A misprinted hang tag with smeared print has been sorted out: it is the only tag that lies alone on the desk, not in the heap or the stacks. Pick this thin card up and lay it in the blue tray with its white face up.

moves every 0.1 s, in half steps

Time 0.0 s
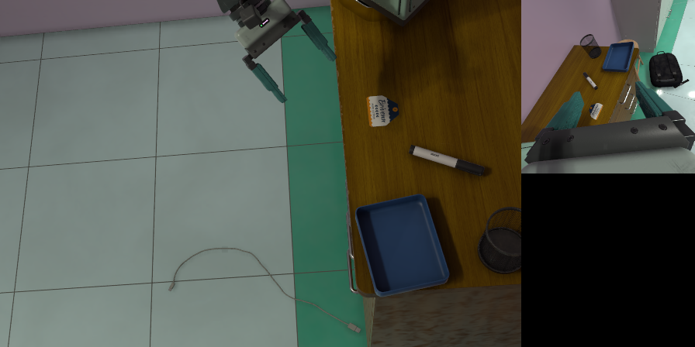C563 R491760419557559443420523444094e467650482

R500500500500500500485
R503504501504500498500
R508508503507500497471
R515516504514500493500
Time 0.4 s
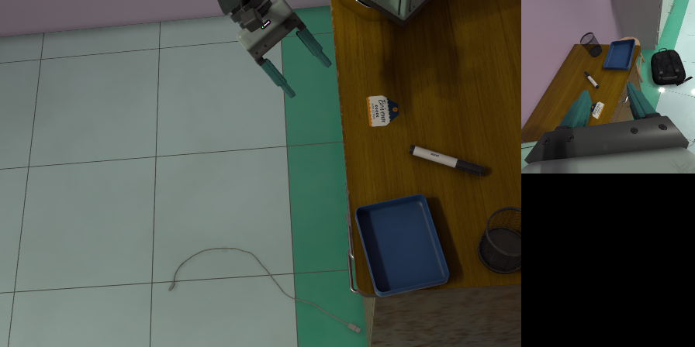C563 R492761419558559444421525445065e468651481

R521526508524500491485
R527532511530500488500
R529534510530500488484
R529534510532500487500
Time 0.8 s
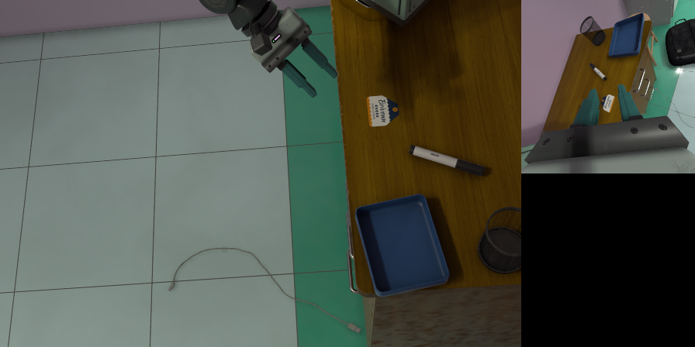C563 R497768421563564457424543452036e469654474

R530534512532500487490
R530534512532500487500
R529532510532500487500
R530534512533500486500
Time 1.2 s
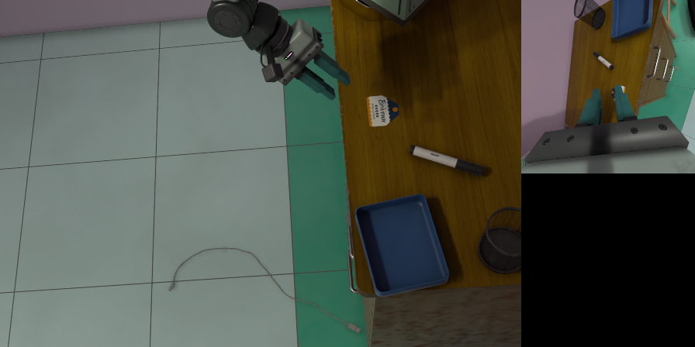C563 R505776424571566475430562466026e471659464

R532534511533500486500
R532532511532500487500
R530530512532500487500
R529530510532500487500
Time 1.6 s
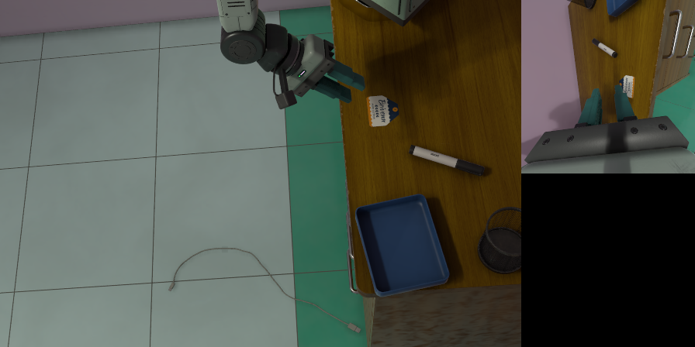C563 R512783427577563491437576484026e473667454

R531532510530500488500
R534530511524500491500
R537530509520500491500
R535524508513500494500
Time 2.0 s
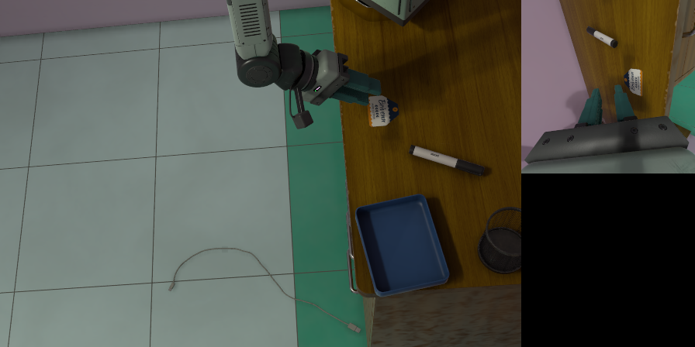C563 R518789429582558501442582497026e475676446

R524516504
R512510503
R507504501
hold
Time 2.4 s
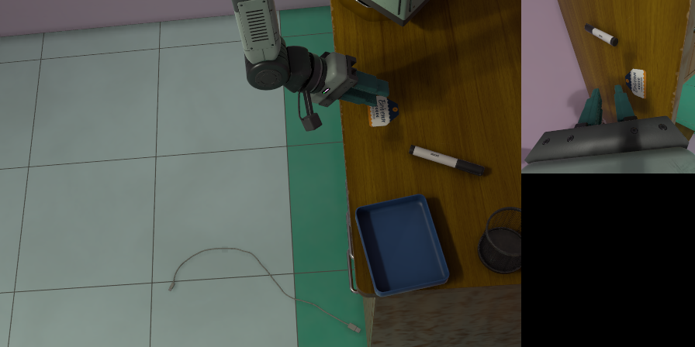C563 R522792429582557502443582498026e476678444

R500500500
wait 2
R510524506
R522548514
R527556516
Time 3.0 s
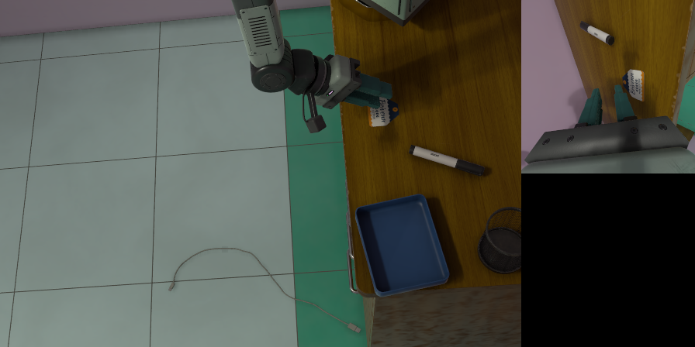C563 R525797431582557502443582498026e475683442

R522552514
R513544509
R504530503
R500514500
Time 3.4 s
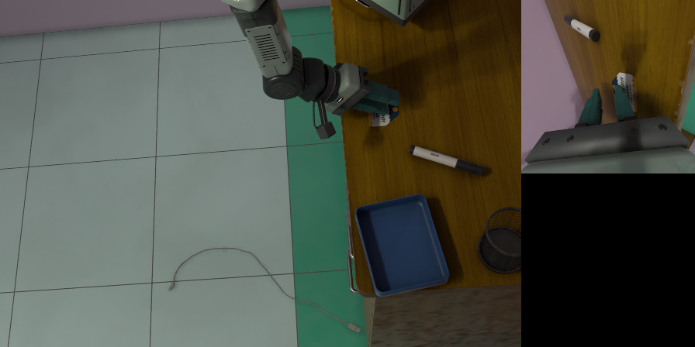C563 R528806433582557502443582498026e473692440

R500504500
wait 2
R491502500
R482502500
R466502498
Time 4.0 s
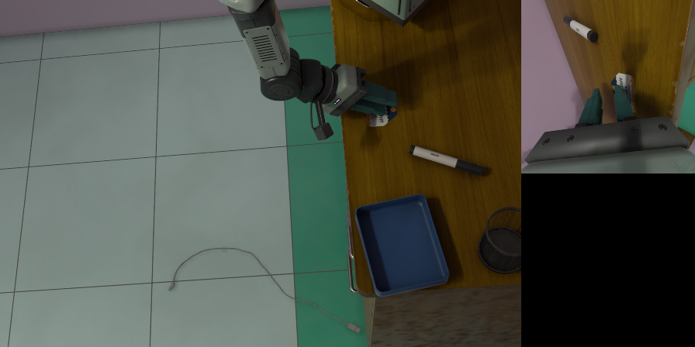C563 R527806433582557502443582498025e472692440

R455502499
R451504499
R451504499
R449504500
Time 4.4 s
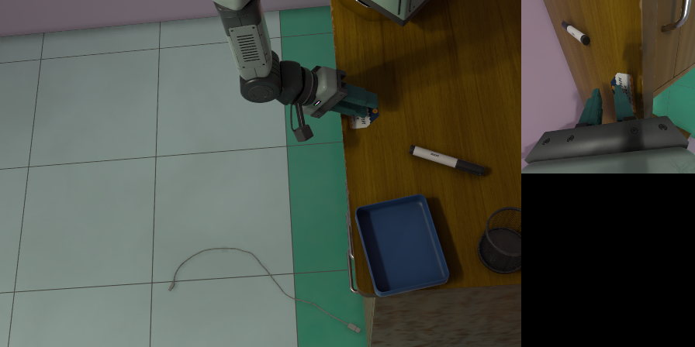C563 R517806433582557502443582498025e470692442

R453502498
R467502500
R480500500
R491488500
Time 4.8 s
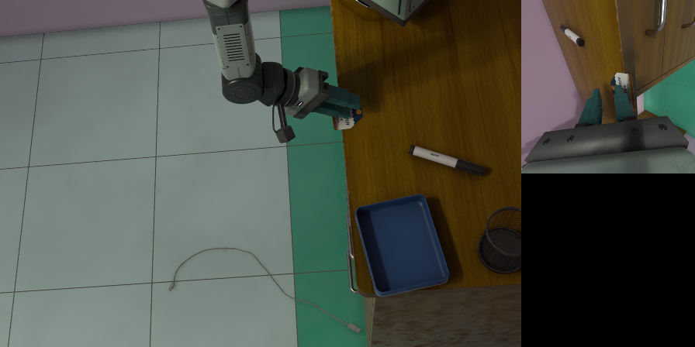C563 R510806432582557502443582498026e468693443

R496476500
R498482501
R498494501
hold
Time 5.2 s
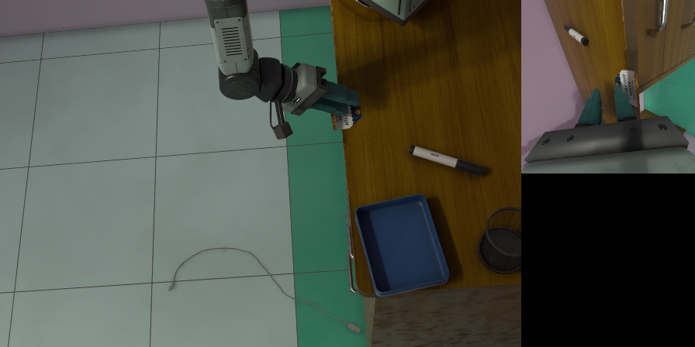C563 R509803432582557502443582498026e469689444

hold
R490500498501500493500
R477502498501500484500
R464504499501500473500
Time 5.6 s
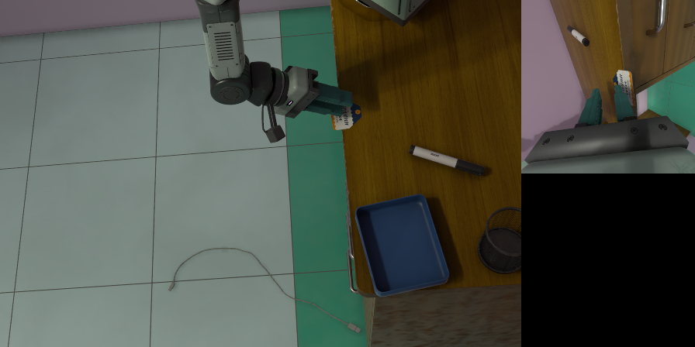C563 R506803432586550503450586499026e467693445

R457506498500500467500
R460512499501500464500
R471518500501500464500
R485526501501500464500
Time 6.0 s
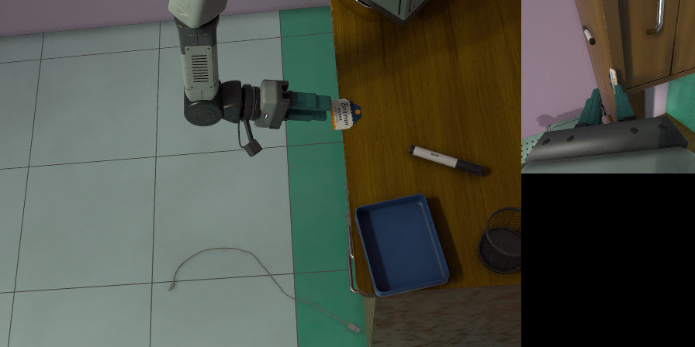C563 R498806432596528503472596499026e458711449

R500526500500500471500
R513516500500500482500
R524506500
R524502500
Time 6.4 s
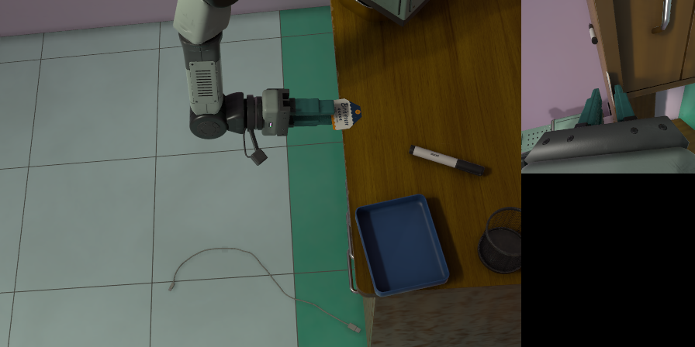C563 R501809432599514503486599500026e457724450

R518500500
R509498500
hold
R500500500
R500500500500500500474
hold
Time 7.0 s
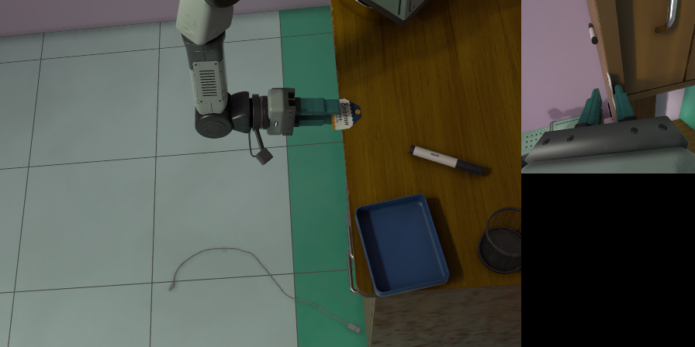C563 R503809432599514503486599500026e458723449

hold
hold
hold
hold
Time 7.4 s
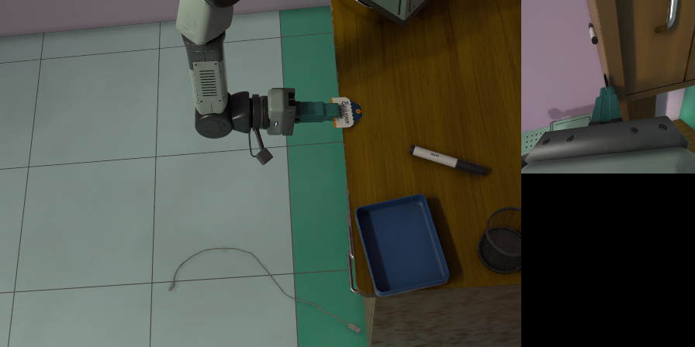C563 R503809432599514503486599500000e458723449

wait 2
R500492500500504500500
R499482498501508502500
R504470489503512505500
R512460479505516506500
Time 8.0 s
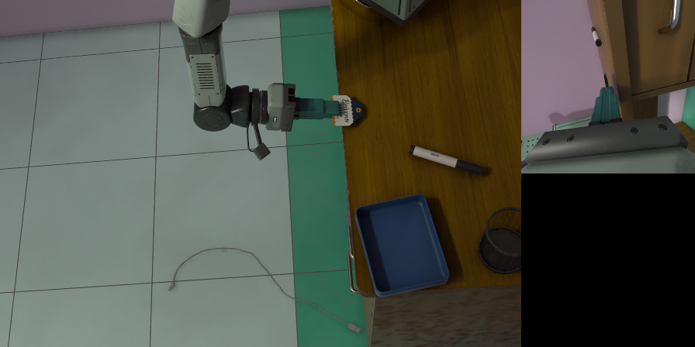C563 R503806431599516498484599501000e457717450

R522454463506524508500
R532454447507528510500
R538454436508530512500
R540458430508532512500
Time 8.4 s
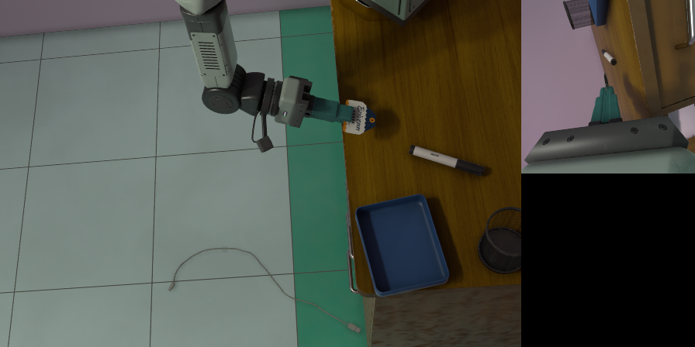C563 R509797422596523482479597509000e458702450

R537468425506534513500
R532482423506532513500
R526494419508532512500
R523502418508534512500
